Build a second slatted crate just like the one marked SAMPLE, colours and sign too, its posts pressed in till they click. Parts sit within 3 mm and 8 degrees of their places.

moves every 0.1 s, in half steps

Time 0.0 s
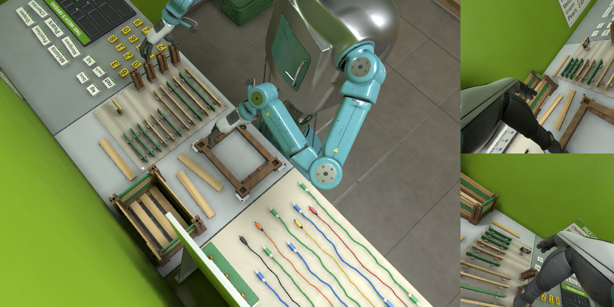C568 R446790461500600500408500460096t515488623i523605624m506606625e491780528 L503800386500600500592500540096t515512623i521394624m504394625e571769341

hold
hold
Ri501500500
Ri502500500m501500500
Rm502500500
Rm502500500
hold
Ri501500500
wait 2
L504498488
L514498468
L526496442
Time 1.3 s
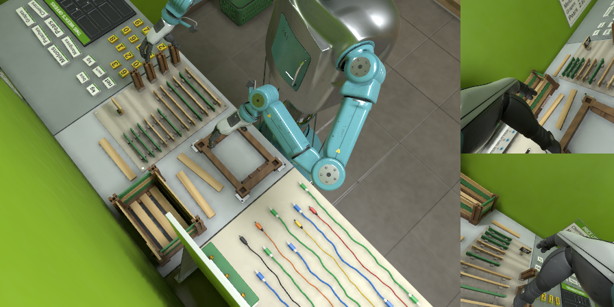C568 R445791461500600500408500460096t515488623i524605624m506606625e491780528 L504800383500600500592500540096t515512623i521394624m504394625e574768339

L538492415
L544490399
L547490395
L547490395
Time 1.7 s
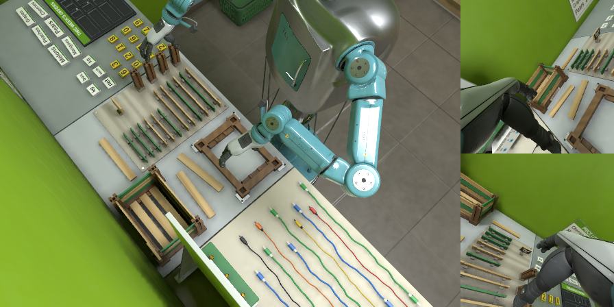C568 R446790461500600500408500460096t515488623i524605624m506606625e491780528 L513798363500600500592500540096t515512623i521394624m504394625e595759331

L544490394
L544490394
L544490394
L539492409
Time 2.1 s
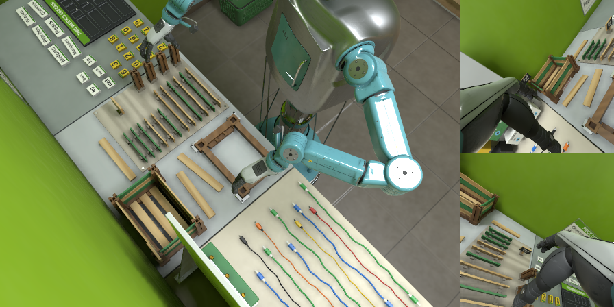C568 R446790461500600500408500460096t515488623i524605624m506606625e491780528 L522796341500600500592500540096t515512623i521394624m504394625e615744330

L530494433
L517498462
L507498484
L501500497
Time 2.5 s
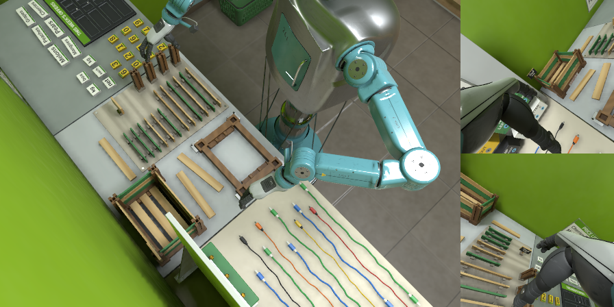C568 R446790461500600500408500460096t515488623i524605624m506606625e491780528 L527795331500600500592500540096t515512623i521394624m504394625e621739331

hold
hold
B500499504
B501497513
B503495526
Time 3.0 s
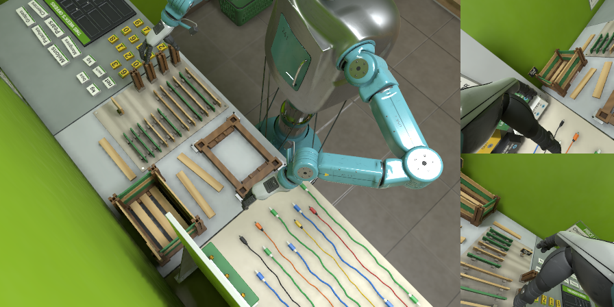C568 R445790458500600500409500458096t515488623i524605624m506606625e489780527 L529795331500600500591500542096t515512623i521394624m504394625e623739332

B504492539
B505489550
B506487560
B507486567
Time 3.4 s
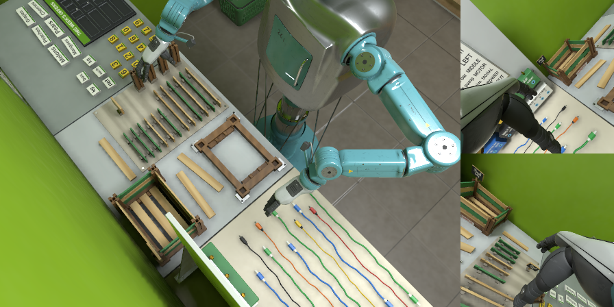C568 R443790439500600500417500444096t515488623i524605624m506606625e477780516 L547795327500600500583500556096t515512623i521394624m504394625e637739342

B507485572
B507485574
B507485575
B508485572
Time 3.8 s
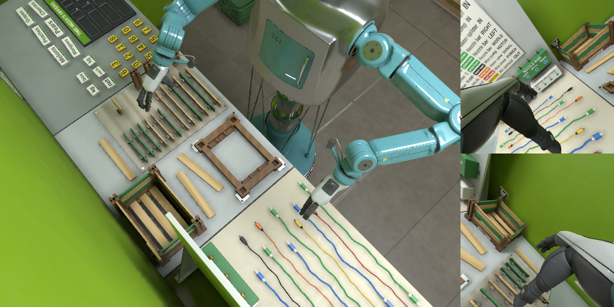C568 R446790413500600500432500427096t515488623i524605624m506606625e461780496 L572795328500600500568500574096t515512623i521394624m504394625e657739363

B507486568
B506487561
B505489552
B504491541
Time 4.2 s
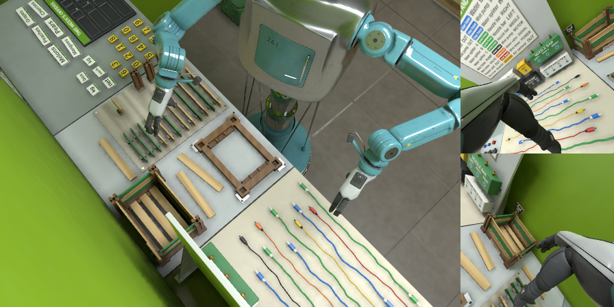C568 R452790394500600500446500416096t515488623i524605624m506606625e452780477 L591795332500600500554500584096t515512623i521394624m504394625e669739383

B503494529
B501497516
hold
hold
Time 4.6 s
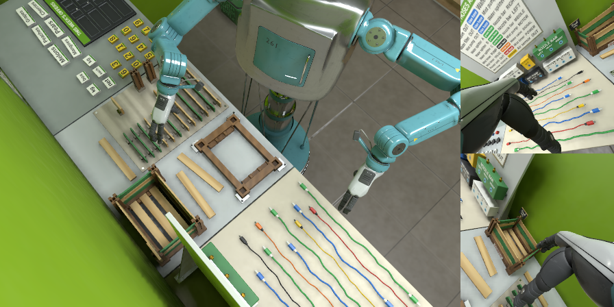C568 R454790389500600500450500414096t515488623i524605624m506606625e450780470 L596795333500600500550500586096t515512623i521394624m504394625e672739389

hold
hold
hold
R500508500e503512498 L500508500e500508500
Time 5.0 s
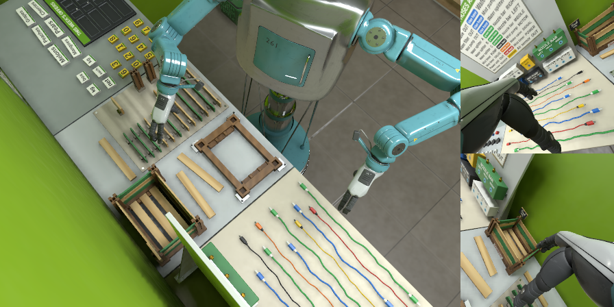C568 R454791389500600500450500414096t515488623i524605624m506606625e450780471 L596795333500600500550500586096t515512623i521394624m504394625e672739389

R500524500e507532496 L500524500e500522500
R500540500e509548495 L500542500e499536498
R499552498e508556498 L500552500e499540498
R500552500e508556498 L500552500e499540498
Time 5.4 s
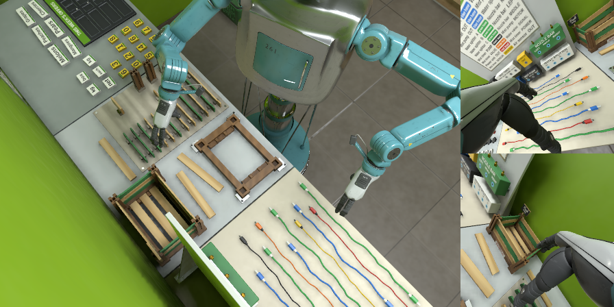C568 R454800389500600500450500414096t515488623i524605624m506606625e452789470 L596805333500600500550500586096t515512623i521394624m504394625e672745389

R500546500e504552495 L500544500e499538498
R500542500e503550493 L500540500e499536498
R500542500e505550492 L500542500e499536498
R500536500e504548491 L500538500e499532498
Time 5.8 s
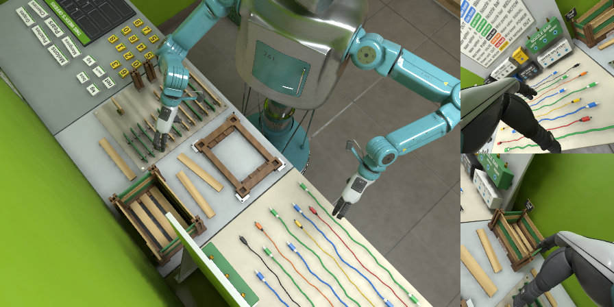C568 R454809389500600500450500414096t515488623i524605624m506606625e453801469 L596814333500600500550500586096t515512623i521394624m504394625e672753388

R500522500e502540487 L500522500e500522500
Re501520490
hold
R501498502 L502498499
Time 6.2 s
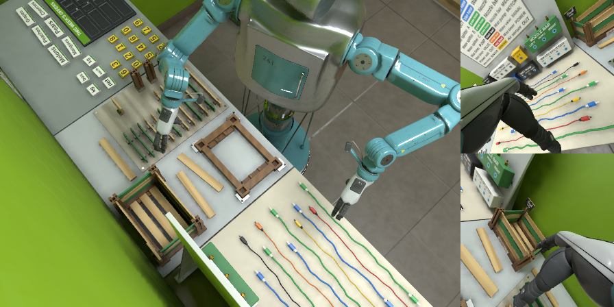C568 R454810389500600500450500414096t515488623i524605624m506606625e453806467 L596815333500600500550500586096t515512623i521394624m504394625e672756388

hold
R500502500 L500502500
R505508497t500504501i500492501m500495500
R514520492500504500500t500510501i500486501m500489500
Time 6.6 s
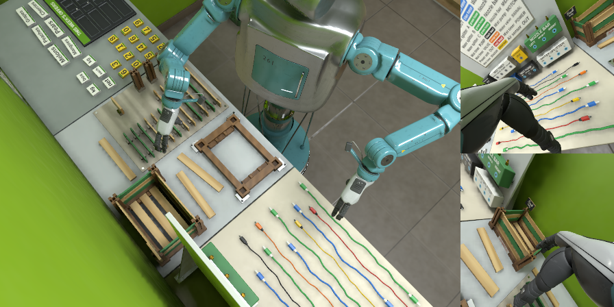C568 R455812389500600500449500414096t515490624i524600625m506603625e453806467 L596815333500600500550500586096t515512623i521394624m504394625e672756388

R527542486500506500500t500511501i500486501m500488500
R537572480500510500500t500513500i500489500m500488500
R544594476500510500500t500512500i500489500m500488500
R544604476500510500500t500512500i500489500m500488500
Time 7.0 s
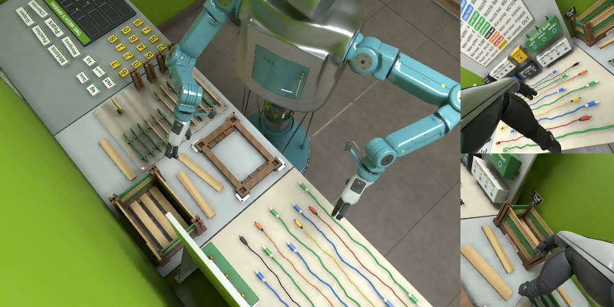C568 R463828385500600500444500417064t515506624i524584626m506587625e460812468 L596815333500600500550500586096t515512623i521394624m504394625e672756388

R542606477500510500500t500513500i500490500m500488500
R542606477500510500500t500510500i500495500m500494500
R542604480498510501500t500503500i500497500m500495500
R540604481498510501500t500502500m500496500
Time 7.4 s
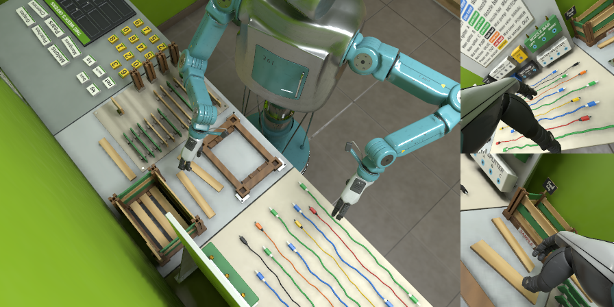C568 R471850380500600500437500422046t515516624i524577626m506578625e470820468 L596815333500600500550500586096t515512623i521394624m504394625e672756388

R532596483500508500500t500504499i500495499m500496499
R521572488t500501500i500499500m500499500
R510544494498502501500t500504500i500498500m500497500
R506522499t500499500i500502500m500500501
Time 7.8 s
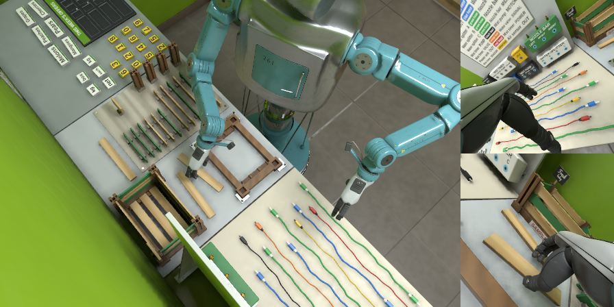C568 R475863378500600500435500424040t515519624i524574625m506575625e477823468 L596815333500600500550500586096t515512623i521394624m504394625e672756388

hold
Rt500499500m500501500
hold
hold
R499510498e495498499
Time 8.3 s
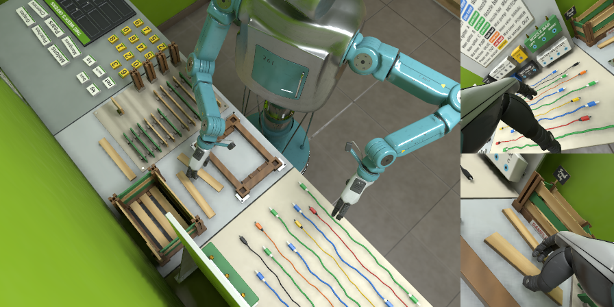C568 R476864378500600500435500424042t515518624i524576625m506575625e477823469 L596815333500600500550500586096t515512623i521394624m504394625e672756388

R499520498
R499524498
R500524500
R500514500499500498500
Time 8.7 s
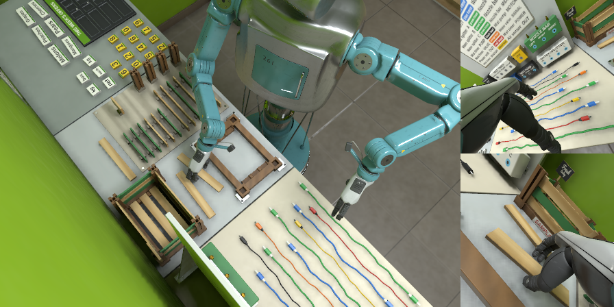C568 R475869378500600500435500424042t515518624i524576625m506575625e477824469 L596815333500600500550500586096t515512623i521394624m504394625e672756388

hold
hold
Rt500503500i500498500m500498500
Rt500505500i500495500m500495500
hold
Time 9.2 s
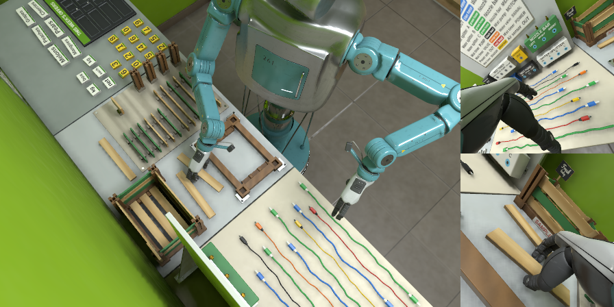C568 R475869378500600500435500424037t515520624i524573625m506572625e477824469 L596815333500600500550500586096t515512623i521394624m504394625e672756388

Rt500505500i500495500m500495500
R500504500i500496500m500495500
Rt500504500i500496500m500495500
Rt500505500i500496500m500495500
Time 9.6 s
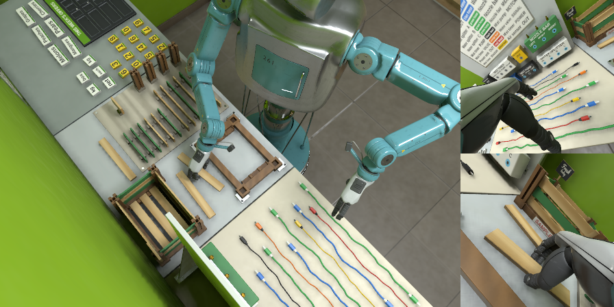C568 R476869378501600500435500424030t515522625i524568625m506567625e477824469 L596815334500600500550500586096t515512623i521394624m504394625e672756388

Ri500496500m500495500
Rt500501500i500496500m501500500
Ri500495500
Rt501507499i500499500m500498499
Rt501514497i499497499m499493498
Rt502522495i499493498m499491497
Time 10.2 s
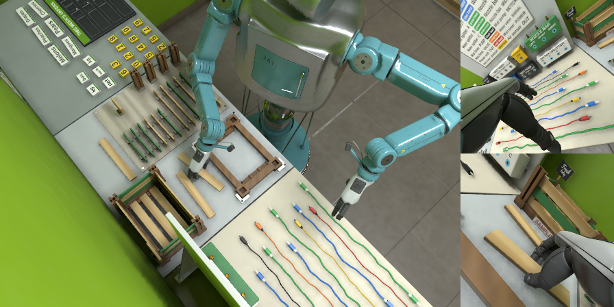C568 R476869378501600500435500424026t515523625i524565626m506565625e477824469 L596815334500600500550500586096t515512623i521394624m504394625e672756388

Rt502521494i499492497m500491497
Ri499491497
Rm500490497
Rt501520495
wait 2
R501488502
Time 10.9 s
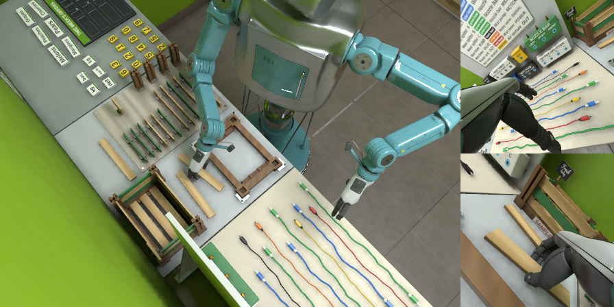C568 R476868378500600500435500424025t515524624i524565625m507564625e477824469 L596815333500600500550500586096t515512623i521394624m504394625e672756388

R507470503501502502500
R527448510496506505500
R552440518492508507500
R575452528490510511500
